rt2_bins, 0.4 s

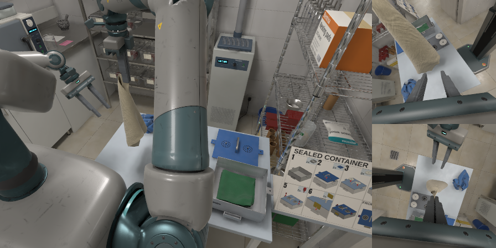R 566 113 499, -1 1 -100, 99 10 0, 2. L 553 258 322, 1 -57 -82, -94 27 -19, 45. Base. Camera -52 -285 912, 71 19 -68, 27 -96 2

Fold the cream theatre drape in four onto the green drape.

0 128 128 128 128 128 128 249 128 128 128 128 128 128 165 128 128 128
